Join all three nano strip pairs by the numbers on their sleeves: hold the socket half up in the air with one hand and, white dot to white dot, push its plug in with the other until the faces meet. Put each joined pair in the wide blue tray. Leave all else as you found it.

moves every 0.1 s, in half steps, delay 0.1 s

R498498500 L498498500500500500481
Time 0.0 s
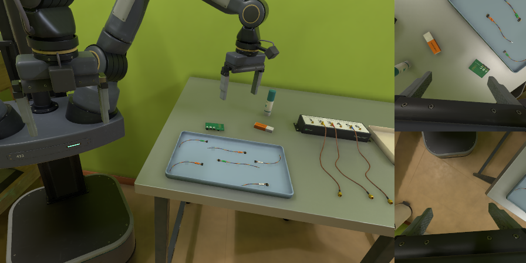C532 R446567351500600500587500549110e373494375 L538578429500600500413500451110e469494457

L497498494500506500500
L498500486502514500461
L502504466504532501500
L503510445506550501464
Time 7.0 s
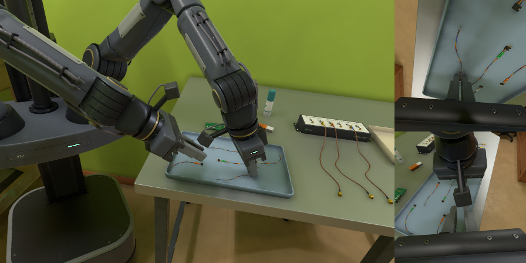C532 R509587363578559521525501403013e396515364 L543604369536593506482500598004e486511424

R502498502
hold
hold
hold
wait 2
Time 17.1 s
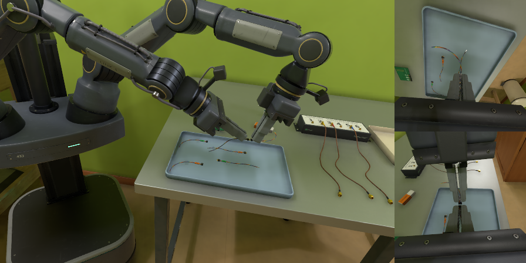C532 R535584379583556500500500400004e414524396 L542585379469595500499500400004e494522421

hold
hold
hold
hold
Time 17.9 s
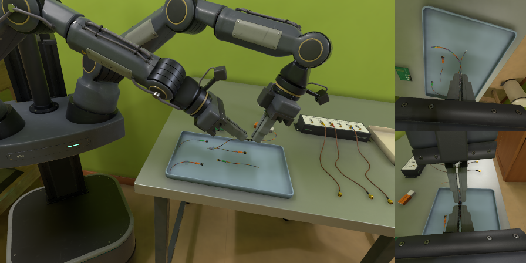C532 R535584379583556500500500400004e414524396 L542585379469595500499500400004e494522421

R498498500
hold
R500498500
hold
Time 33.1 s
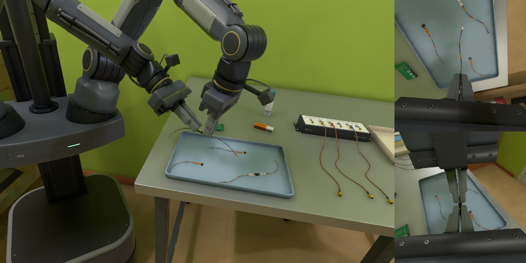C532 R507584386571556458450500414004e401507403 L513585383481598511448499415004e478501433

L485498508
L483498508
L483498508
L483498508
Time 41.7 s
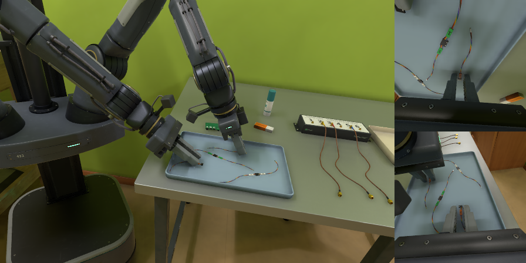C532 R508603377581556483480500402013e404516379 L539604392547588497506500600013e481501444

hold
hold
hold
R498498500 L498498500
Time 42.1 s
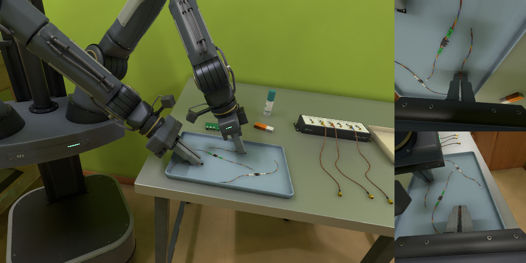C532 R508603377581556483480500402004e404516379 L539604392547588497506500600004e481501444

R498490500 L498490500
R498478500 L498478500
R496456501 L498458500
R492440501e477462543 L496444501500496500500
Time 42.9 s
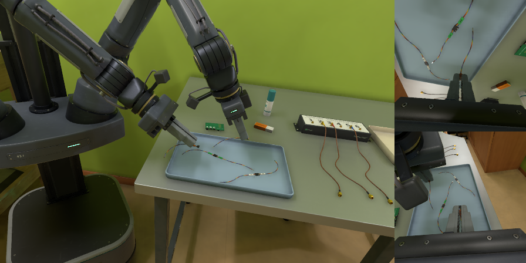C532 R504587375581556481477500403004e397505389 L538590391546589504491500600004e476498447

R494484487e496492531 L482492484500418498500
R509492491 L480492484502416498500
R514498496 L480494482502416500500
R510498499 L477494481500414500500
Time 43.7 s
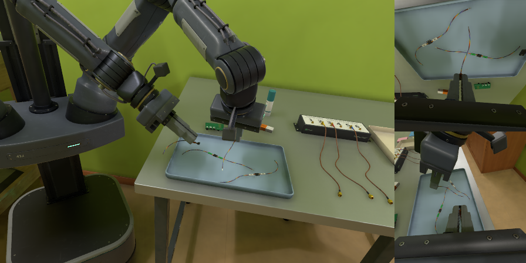C532 R505584373580556478473500404004e396503396 L531588383514588544405500530004e483509422

L475494477500414500500
L475494477500416500500
L475492477500416500500
L477494477500416500500
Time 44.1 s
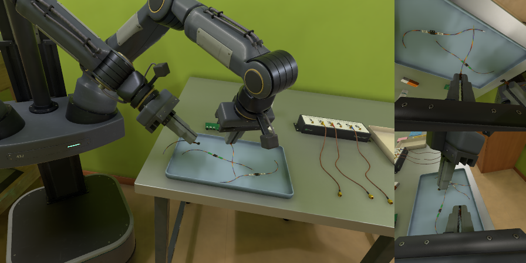C532 R505584373580556478473500404004e396503396 L526587379490588545403500477004e486518413

L477494475500416500500
L477494475500416500500
L477492475500418500500
L477492477500426500500
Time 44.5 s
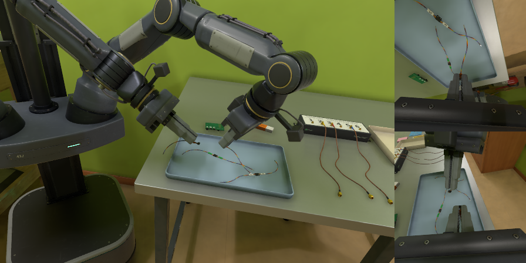C532 R505584373580556478473500404004e396503396 L522586373463588529438500422004e489523412

L472494483500440500500
L471496492500458500500
L472496500498476500500
L474496503
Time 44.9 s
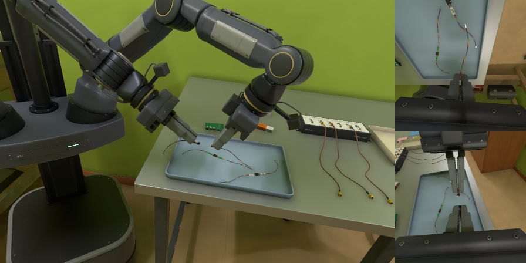C532 R505584373580556478473500404004e396503396 L517585370455588515470501405004e489519416

L478498505
L484498504
hold
hold
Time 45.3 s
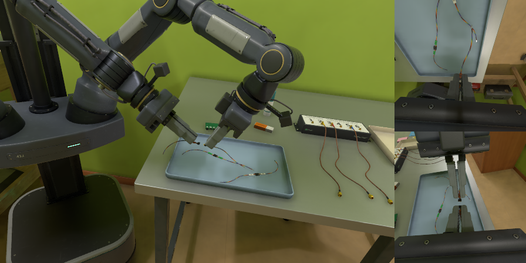C532 R505584373580556478473500404004e396503396 L513585370455588512473500404004e487515419

hold
hold
hold
L494498501
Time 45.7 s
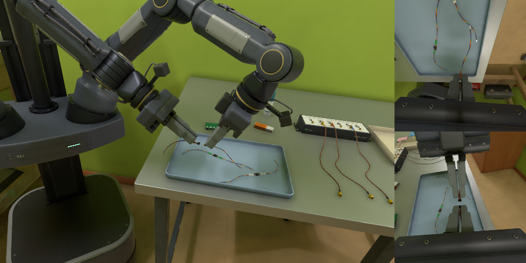C532 R505584373580556478473500404004e396503396 L513585370455588512473500404004e487515419

L490498501
L488498502
L490498503
hold
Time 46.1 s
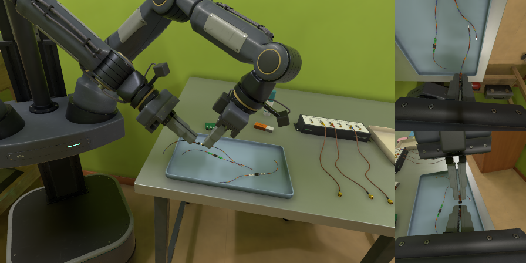C532 R505584373580556478473500404004e396503396 L512585371455588512473500404004e487514419

L496498501
hold
hold
hold
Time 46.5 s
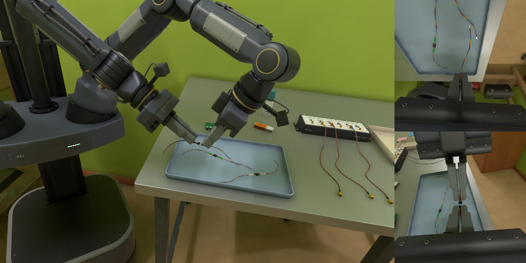C532 R505584373580556478473500404004e396503396 L511585371455588512473500404004e486514420

hold
hold
L496498502
hold
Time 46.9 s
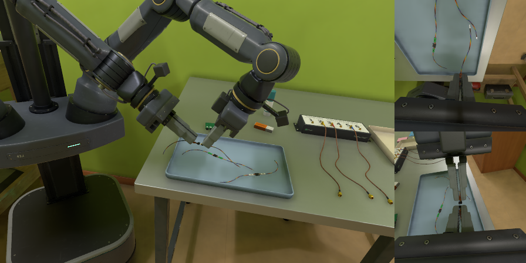C532 R505584373580556478473500404004e396503396 L511585371455588512473500404004e486514420

L496498502
L496498501
L494498501
hold
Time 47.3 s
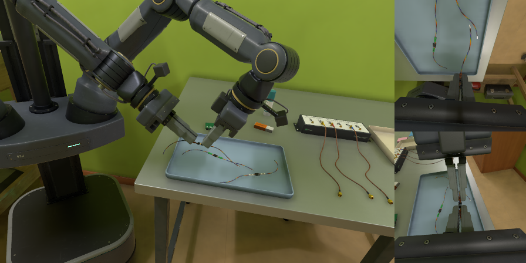C532 R505584373580556478473500404004e396503396 L511585371455588512473500404004e486514420

hold
hold
hold
hold
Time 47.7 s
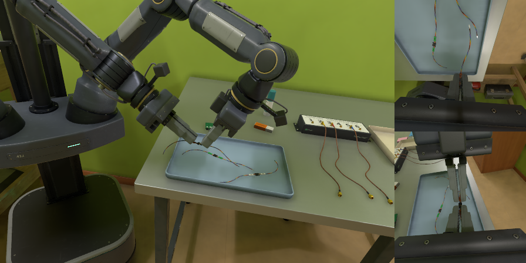C532 R505584373580556478473500404004e396503396 L511585371455588512473500404004e486513420

L494498503
L490498503
L486498504
L484498504
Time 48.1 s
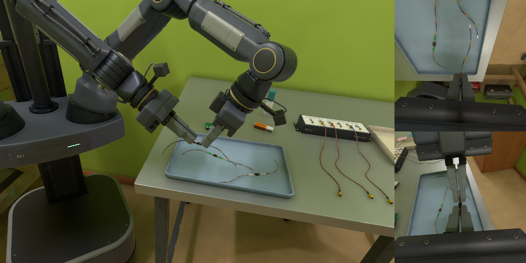C532 R504584373580556478473500404004e396503396 L510585371455588512473500404004e486513420

L482498504
L480498505
L480498505
L480496505
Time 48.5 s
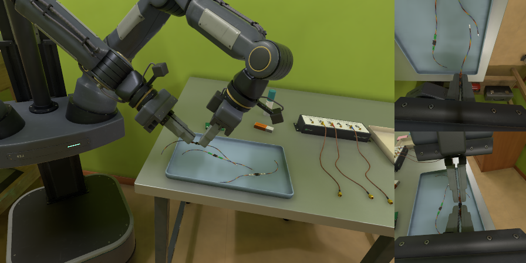C532 R503584373579557478474500404004e395503397 L509585372456589512474500404004e485511421

R508494497
hold
L484500502
hold
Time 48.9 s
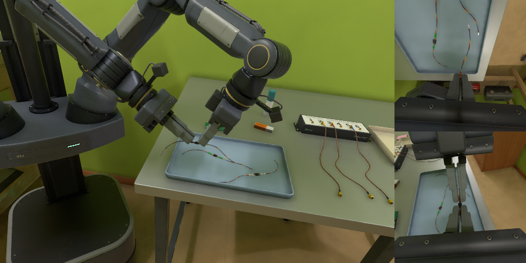C532 R503584373579558478474500404004e395503397 L509584372457589511474500403004e484511422

hold
L492500501
L498500498
L504500498
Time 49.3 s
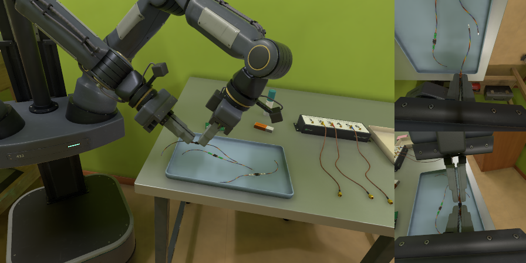C532 R503584373579557478474500404004e395503397 L509584372456589512474500404004e485511422

L504500498
L502502500
L500502500
hold
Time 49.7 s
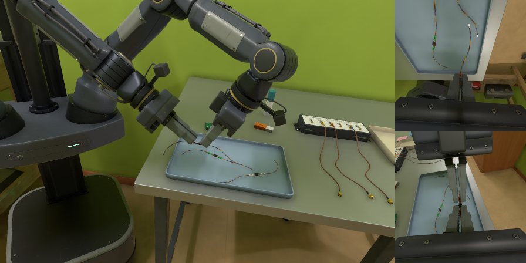C532 R505584373579556478473500404004e396503397 L510585371454588513473500404004e486513420

hold
hold
hold
hold
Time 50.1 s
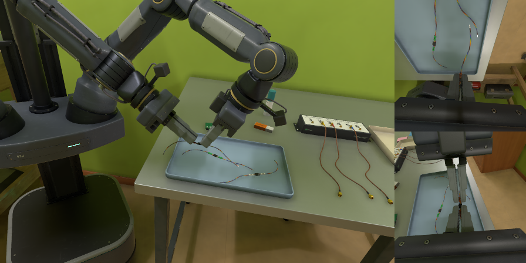C532 R505584373580556478473500404004e396503396 L510585371454588513473500404004e486513420

hold
R496496501500500498510
R496496501500500498509
R496498501500500500500 L498498500
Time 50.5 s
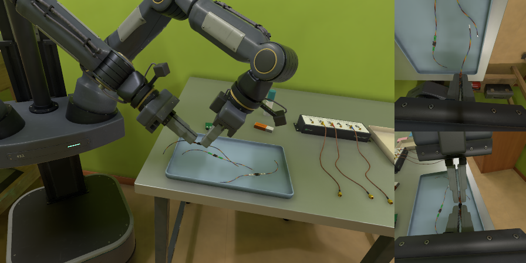C532 R505584373580556478473500404004e396503396 L510585371454588513473500404004e486513420

R498498502
hold
hold
R496498501
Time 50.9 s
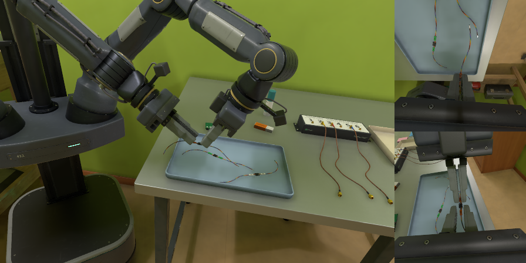C532 R505584373580556478473500404013e396503396 L510585371455588512473500404004e486513420

R492492501
R488486502
R482476504
R472468506500500502519 L498500502
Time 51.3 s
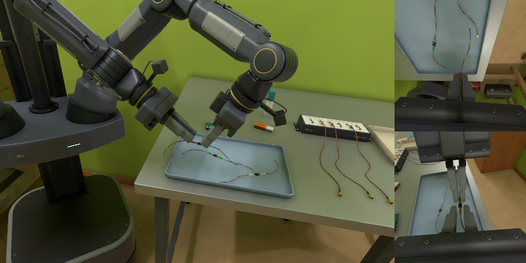C532 R503582373580556478473500404013e395502397 L510585371455588512473500404004e486513420

R458458499501500508500 L503504512500504500500
R442452491504500514538 L513512525500508500500
R431444485506500517500 L526524545500514500500
R424448475507502521540 L538536562502520502500
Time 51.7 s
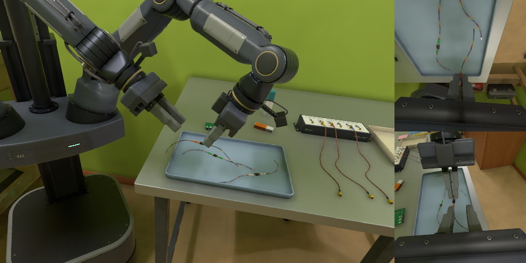C532 R494574372576562479474500404030e389499412 L512587374455588514470500405004e487514421

R439462478505502520533 L546542573502524502500
R462478485504500514500 L545546571502524502500e529524519
R481488492501500508500 L536544558500520500500
L523540541500514500500
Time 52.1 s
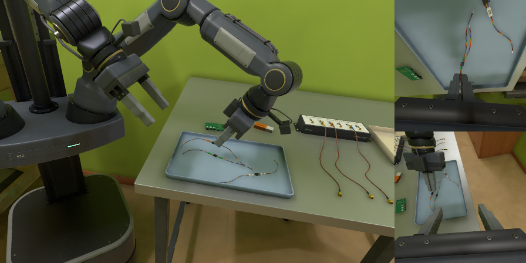C532 R484567368568571482474500404070e383497421 L522596388456587522455500411004e491517424

L511532521
L501526508
L498516500
L498508500
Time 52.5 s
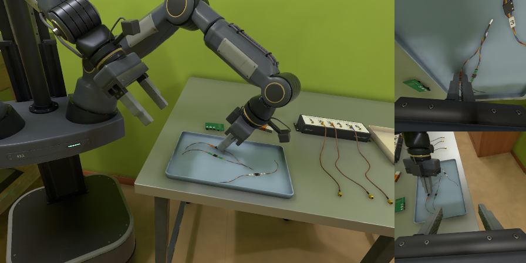C532 R484567368568571481473500404070e383497421 L524603392457587524451500413004e494520425

L498502500500500500500
hold
hold
hold
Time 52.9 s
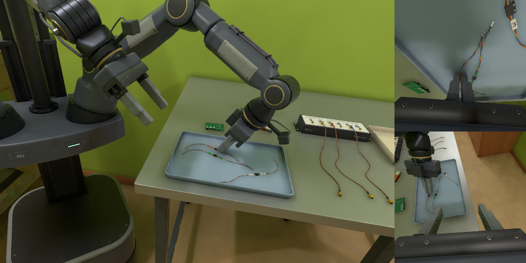C532 R484567368568571481473500404070e383497421 L524603392457587524451500413004e494521424

L498498500500500500510
L498498502500500500509
hold
hold
L498496500
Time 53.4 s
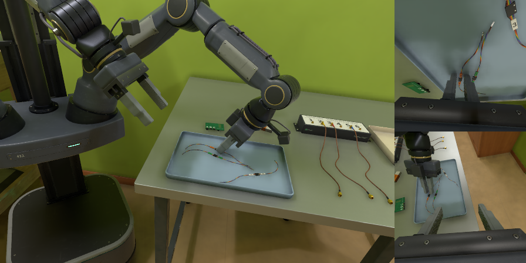C532 R484567368568571481473500404070e383497421 L524603392457587524451500413014e494521425

L498488498
L502476498
L506460497
L510446499500500498514
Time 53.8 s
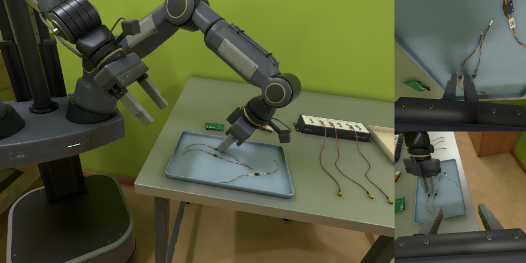C532 R484567368568571481473500404070e383497421 L524601392457587524451500413013e494520425

L513440508
L521436522498500496529
L529438537495500493500
L534438548495500491533
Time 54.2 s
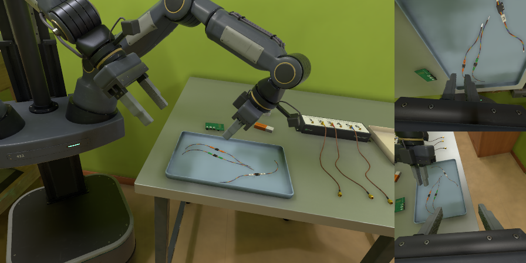C532 R484567368568571481473500404070e383497421 L528590393458588524451500413023e493517426

L533444550497500490500
L528452543497500492519
L520464532497500494500
L513478523
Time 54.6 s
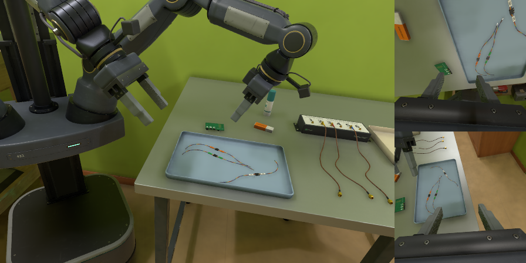C532 R484567368568571481473500404070e383497421 L535579403464591521451500413069e491513433

hold
hold
L496496501
hold
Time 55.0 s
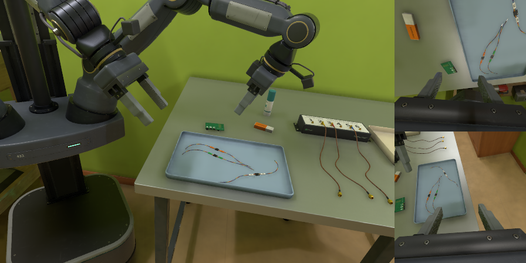C532 R484567368568571481473500404070e383497421 L537576405465591520451500413070e491512434

hold
hold
hold
hold
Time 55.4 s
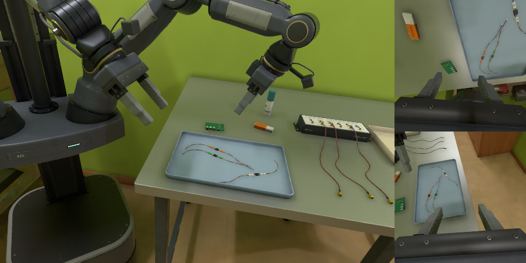C532 R484567368568571481473500404070e383497421 L536576406465591520451500413070e490512434

hold
hold
hold
hold
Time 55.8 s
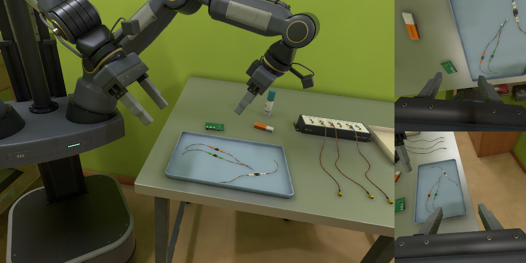C532 R484567368568571481473500404070e383497421 L536576405465591520451500413070e490512434

L498498500
done
